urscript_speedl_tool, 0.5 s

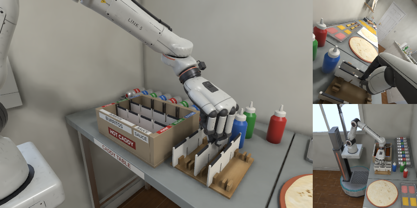R 175 295 460, 4 100 -4, 66 -6 -75, 0, tips 21 54 177, 23 75 179, 9 62 96, -14 57 86, -30 57 78. Base. Camera 1263, 0 36 93, 100 1 0

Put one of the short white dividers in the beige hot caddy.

speedl(in_tool([-0.022, -0.101, -0.171, 0.02, 0.04, 0.00]), a=5)
rq_move(255)
set_thumb([0.000, 0.000, 0.000])
set_index([0.000, 0.000, 0.000])
set_middle([0.000, 0.001, -0.003])
set_ring([0.000, 0.002, -0.002])
set_little([-0.001, 0.001, -0.002])
set_base([0.000, 0.000, 0.000])
